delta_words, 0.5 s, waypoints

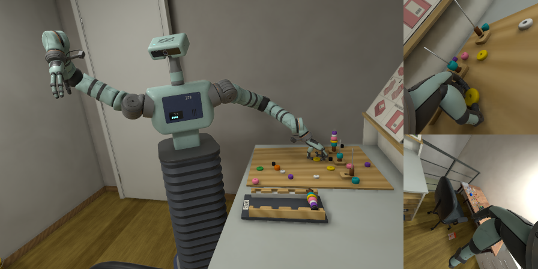R -482 52 865, 0 100 0, 19 0 -98, 81, tips 13 -10 103, 18 89 104, 3 90 105. L 510 557 1160, 0 100 0, -83 0 56, 18, tips 13 -18 90, 14 -60 90, 6 -37 59. Base. Camera 565, -4 29 96, 99 13 0

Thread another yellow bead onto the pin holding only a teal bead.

R right 0 L right 21 up 72 near 14 close 16t500494499i501506499m500500496 B500500500
